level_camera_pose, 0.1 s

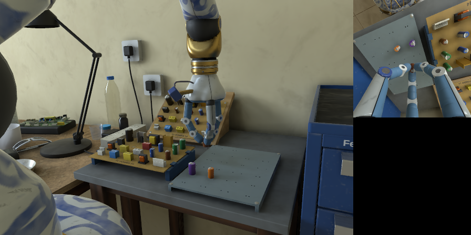R 59 200 592, 0 100 0, -19 0 98, 8, tips 0 -11 146, 11 6 146, -10 6 146. Base. Camera 277, -1 24 97, 100 5 0
R515550398500600500481500598008t500500500i500500500m500500500 B500500500

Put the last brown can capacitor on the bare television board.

R509549402499600500516500599000t500508496i490495494m511494494
